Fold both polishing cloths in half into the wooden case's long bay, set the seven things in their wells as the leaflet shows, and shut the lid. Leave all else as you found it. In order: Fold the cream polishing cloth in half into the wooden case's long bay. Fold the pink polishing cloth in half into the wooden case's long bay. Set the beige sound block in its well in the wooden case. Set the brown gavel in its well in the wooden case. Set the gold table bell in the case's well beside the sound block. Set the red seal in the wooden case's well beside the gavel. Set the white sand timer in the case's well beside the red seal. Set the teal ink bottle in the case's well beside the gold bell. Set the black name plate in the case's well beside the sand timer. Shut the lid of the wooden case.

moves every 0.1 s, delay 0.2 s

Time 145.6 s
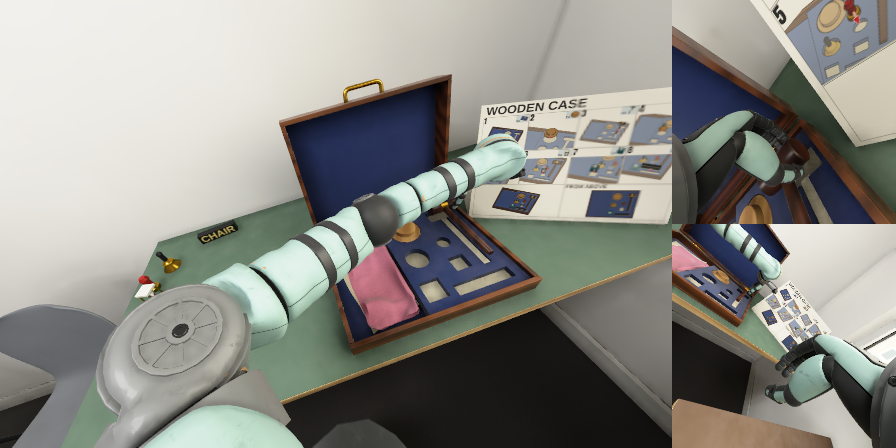C543 R614576241502597525509474596022t513522605i518557605m504557605e592527138 L561609378490599497526500403030t512483604i518441605m503440605e502568325 E546533

hold
Lt503472491i499519494
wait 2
L498502499500499501500
L498506499501497502500
L498508499501498502500
L497509499
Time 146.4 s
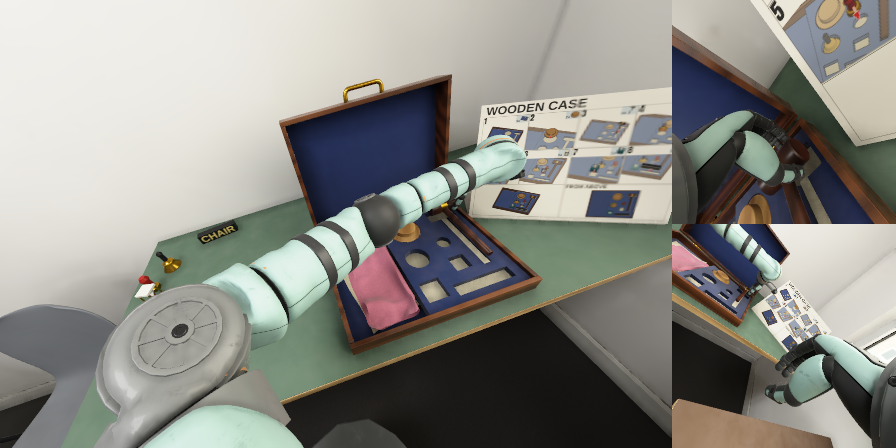C543 R614576241502597525509475596022t513522605i518557605m504557605e592527138 L561611378488599498528501404030t512483604i518441605m503440605e504567323 E546533

L497508498
L497507499
L497504499
hold
hold
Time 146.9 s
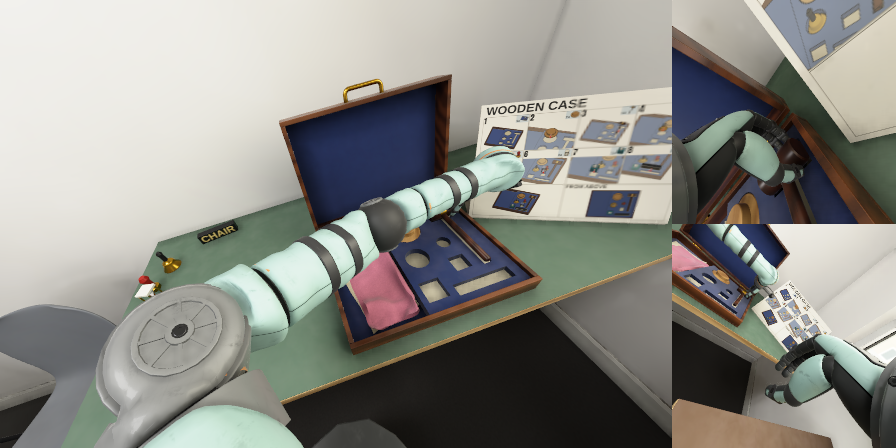C543 R614576241502597525509475596022t513522605i518557605m504557605e592527138 L561616378487599498528502404030t512483604i518441605m503440605e505569322 E546533

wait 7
Re504503502
Lt504472491
L498498499
hold
hold
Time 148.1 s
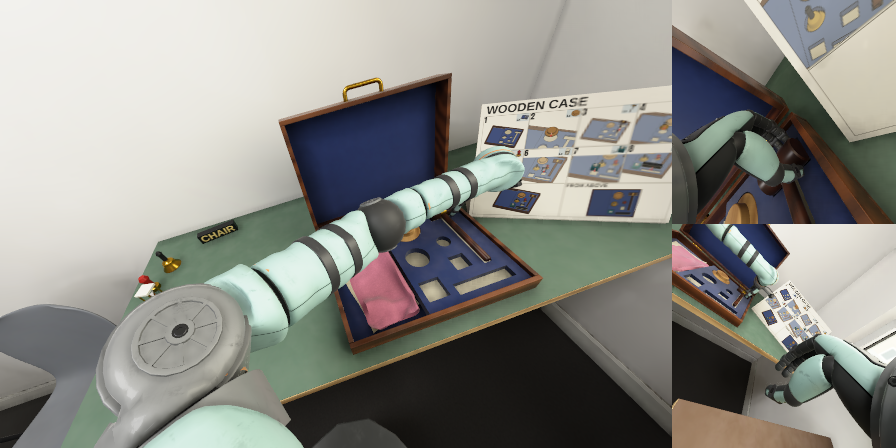C543 R614576241502597525509475596022t513522605i518557605m504557605e592527138 L560616378487599498528502404030t512483604i518441605m503440605e505569322 E546533

Rt500499500i500501500m500501500 Lt503474492i499517495m500508497
R498498501t500493500i500507500m500507500 L497497499t501488498i499508498m500504499
R498499502 Lt500501500i500499500m500499500
L498497499t500501500
R499498501 L498497498t500501500i500498500m500498500
R499499503 L497496498t500501500i500498500m500498500
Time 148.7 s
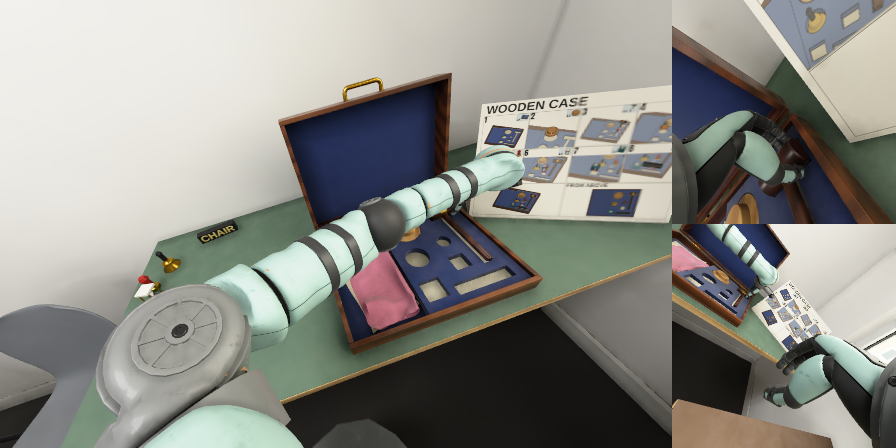C543 R614576241502597525509475596034t513516605i518563605m504563605e592527138 L560615378487599498528502404033t513485605i518440605m503439605e505568322 E546533

R497501511498499500500 L497496499t500503500i500496500m500496500
R496504522497499499500 L498496499t500507500i500492500m500491500
R495508539495498499500 L498492499m500494500
R494511553493497499500 L497487499t500504500
R492513561492497498500 L497483500t500501500
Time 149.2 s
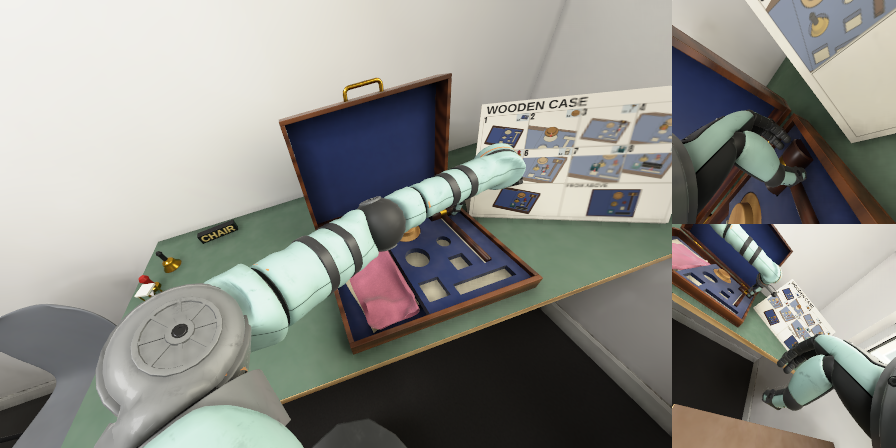C543 R614578248502598522508478597036t513515605i518564605m504564605e600527149 L561614378487599498528502404044t512489605i518433606m503432605e505568323 E546533

R491514565492497497500e522497576 L498480499
R490515565493497497500 L496477496500502500500
R489514563493498497500 L493475494501505500500
R488514556493498496500 L487473489502511499500
R487512546494498496500 L480472484503518498500
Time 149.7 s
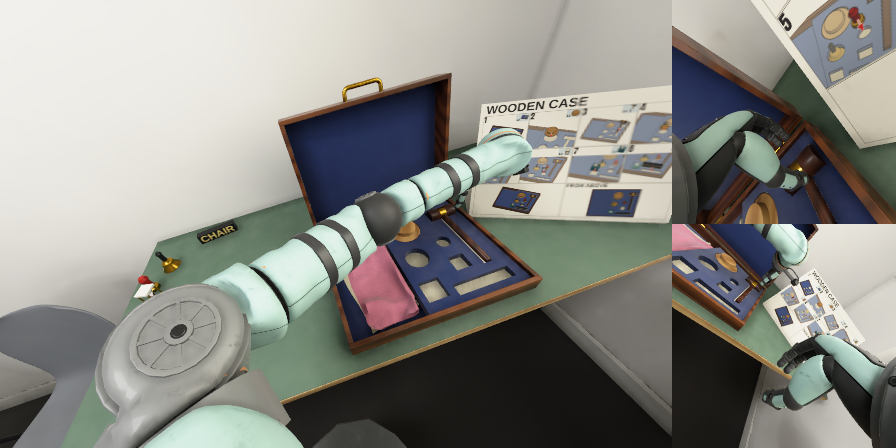C543 R610587281504600507501493600036t513515605i518564605m504564605e610526188 L560604377487599499526502403048t512492605i518430605m503431605e501567325 E546533

R487508531496499497500 L473470478504525497500e451520522
R488505516498500498500 L467469473504531497500
R489502501500501498500 L463469470504534497500
R490499490501502498500 L460469470504535496500
R488498482502503499500e500490489 L457467469504536496500
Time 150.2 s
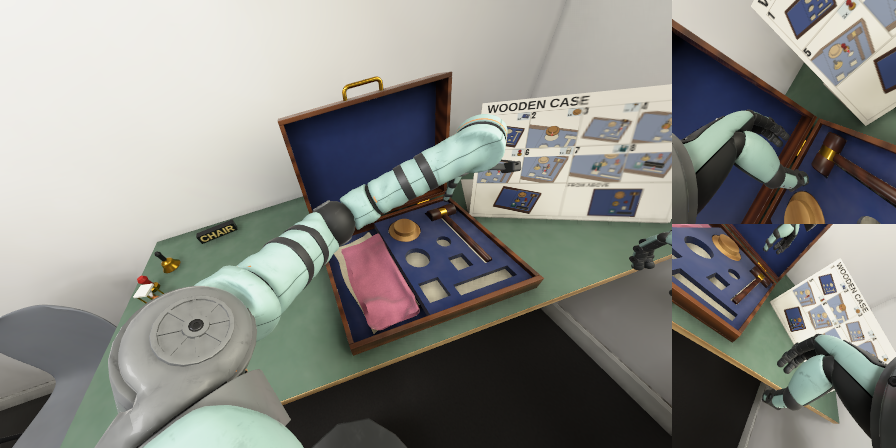C543 R604592299508600498499502600036t513515605i518564605m504564605e607527205 L547589367495599511483510402048t512492605i518430605m503431605e473577336 E546533

R487497478502504499500 L455464469503536496500m500499500
R486497482501503499500 L454463470502535496500
R486499491500503499500 L456464471501532495500e449499493
R487502503499502499500 L462469475501527495500e462504491
R488503512498501500500 L470476480501522496500e474505492
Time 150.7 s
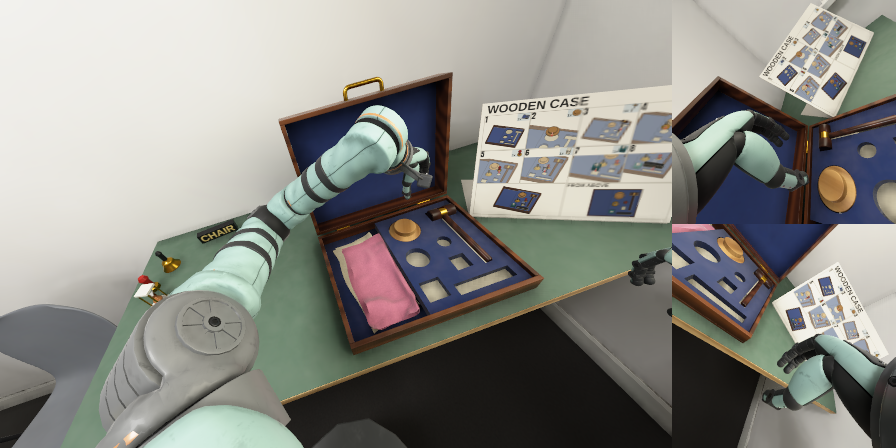C543 R598592291511599500505499600036t513515605i518564605m504564605e608523200 L525570351514598516428521434048t512492605i518430605m503430605e439576338 E546533

R492503513498501500500 L480484486500516498500e485505494
R495501510 L488489491499510499500
L495494494499505499500
R499499499500500500500
L500498498
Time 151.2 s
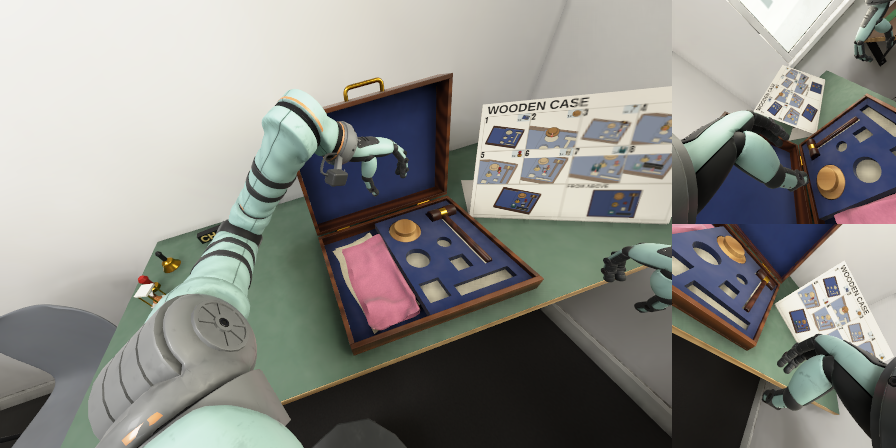C543 R593594296512599497507502600036t513515605i518564605m504564605e606523207 L513562343524597511412526459048t512492605i518430605m503430605e431578335 E546533

hold
hold
hold
L501498499
R501498498 L502498499
hold
